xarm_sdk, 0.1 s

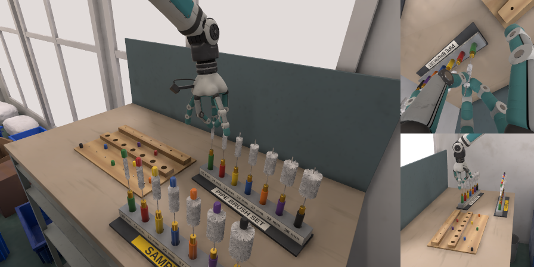R 701 48 206, 4 -19 -98, 100 6 3, 3, tips 0 -9 146, 89 -29 145, 5 8 146, -6 8 147, -90 -29 145. Base. Camera 288 -454 517, 52 71 -47, 81 -58 2
arm.set_servo_cartesian([700.7, 48.0, 205.8, 178.4, 11.3, 93.4])
arm.set_gripper_position(16)
arm.move_thumb(0.0, -8.8, 145.6)
arm.move_index(88.9, -29.0, 145.1)
arm.move_middle(5.2, 8.2, 145.9)
arm.move_ring(-6.3, 7.7, 146.7)
arm.move_little(-89.7, -29.3, 144.8)
base.move(0.0, 0.0, 0.0)

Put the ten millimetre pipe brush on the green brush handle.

arm.set_servo_cartesian([700.0, 48.0, 198.2, 178.4, 11.3, 93.4])
arm.set_gripper_position(61)
arm.move_thumb(0.0, 14.7, 128.1)
arm.move_index(88.7, -29.4, 144.7)
arm.move_middle(-7.7, -10.1, 130.3)
arm.move_ring(8.6, -11.8, 129.9)
arm.move_little(-89.4, -29.3, 145.0)
